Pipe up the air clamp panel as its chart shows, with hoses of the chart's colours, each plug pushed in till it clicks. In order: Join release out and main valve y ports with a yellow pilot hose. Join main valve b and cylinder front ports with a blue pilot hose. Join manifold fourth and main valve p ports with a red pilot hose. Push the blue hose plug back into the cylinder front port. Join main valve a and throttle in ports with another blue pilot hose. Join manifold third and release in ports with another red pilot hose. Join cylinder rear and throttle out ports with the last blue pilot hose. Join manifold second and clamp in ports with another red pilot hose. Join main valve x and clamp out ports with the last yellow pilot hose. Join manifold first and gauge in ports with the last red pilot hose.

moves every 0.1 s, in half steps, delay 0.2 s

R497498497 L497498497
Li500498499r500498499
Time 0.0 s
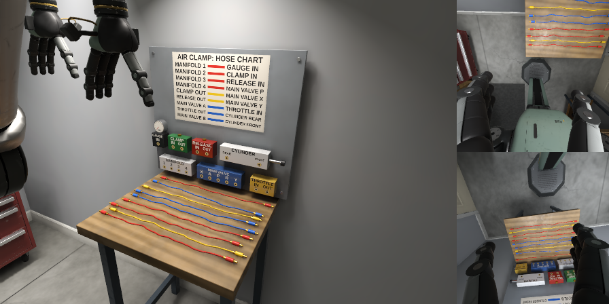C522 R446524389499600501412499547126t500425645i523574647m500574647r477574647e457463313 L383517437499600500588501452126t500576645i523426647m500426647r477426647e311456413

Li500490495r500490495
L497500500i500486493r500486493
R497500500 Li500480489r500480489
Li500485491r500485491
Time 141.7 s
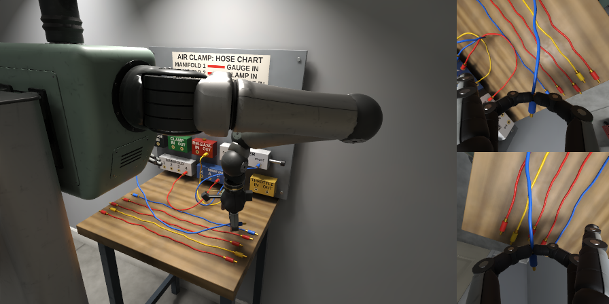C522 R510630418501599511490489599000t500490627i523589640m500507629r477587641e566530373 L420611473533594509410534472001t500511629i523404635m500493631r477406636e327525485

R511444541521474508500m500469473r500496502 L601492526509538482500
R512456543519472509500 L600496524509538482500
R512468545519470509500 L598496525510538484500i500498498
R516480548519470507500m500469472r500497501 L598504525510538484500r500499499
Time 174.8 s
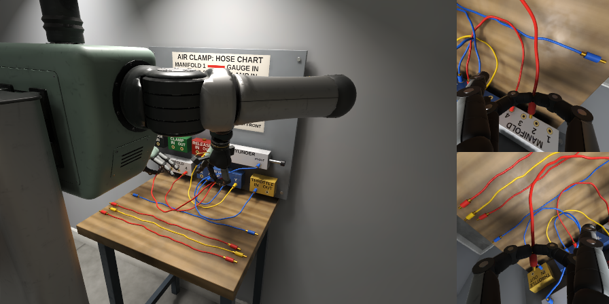C522 R495607446493598519440480577000t500490628i523586642m500507631r477579645e560521396 L433629501536593504409534525000t500510628i523421645m500493630r477418644e338531491

R452488562501458497500e463490562 L522532543
R461490549502466499500 L516526534502502499500
R472492535502476499500 L516522530
R484496518500486500500 L511514519500500500500
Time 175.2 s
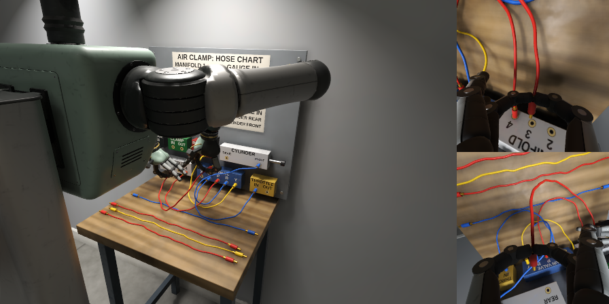C522 R484605462489598517417482553000t500490628i523586642m500507631r477579645e551515412 L440639512538593501415534539000t500510628i523421645m500493630r477418644e348535494

R494496505500494500500 L505504506
hold
hold
hold
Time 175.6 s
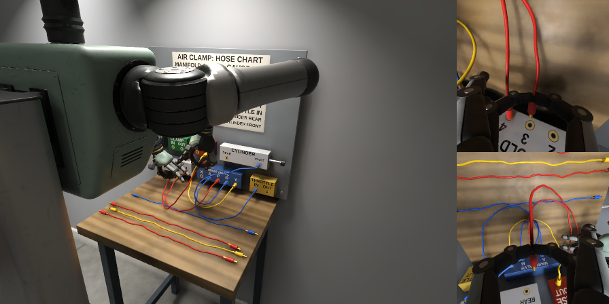C522 R480604467487598515411482542000t500490628i523586642m500507631r477579645e547515417 L443642517538592501415535539000t500510628i523421645m500493630r477418644e352537495

hold
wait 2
R501500497 L499498498
hold
hold
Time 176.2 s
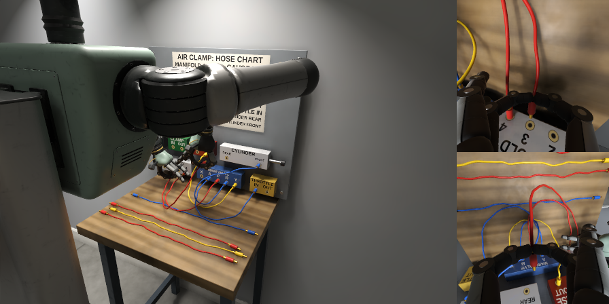C522 R480604467487598515411482542000t500490628i523586642m500507631r477579645e548515417 L442642517538592501415535539000t500510628i523421645m500493630r477418644e352537495

hold
L502494504
L504492509
L506492513
L504492514
L505496511
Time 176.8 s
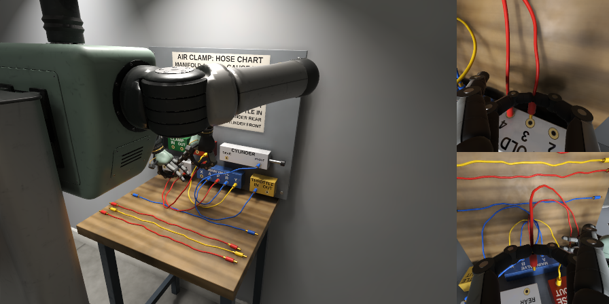C522 R480604467487598515411482542000t500490628i523586642m500507631r477579645e548515417 L443642518538592501415535539000t500510628i523421645m500493630r477418644e353537495

L507500510
L508504507
L506502508
L505498511
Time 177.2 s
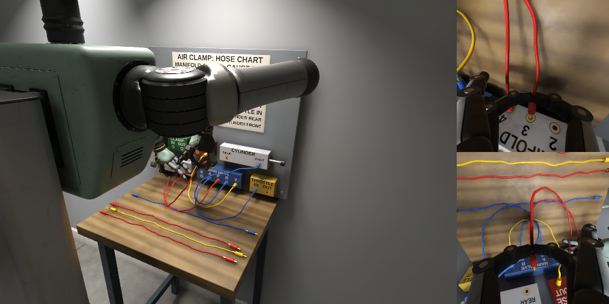C522 R480604467487598515411482542000t500490628i523586642m500507631r477579645e548515417 L444641521538592501415535539000t500510628i523421645m500493630r477418644e355537495

L504492514
L505486515t500481485i500501500m500530474r500501500
L507482519t500481486i500500499m500529475
R502500499 L508482523t500482488i500499499m500527478
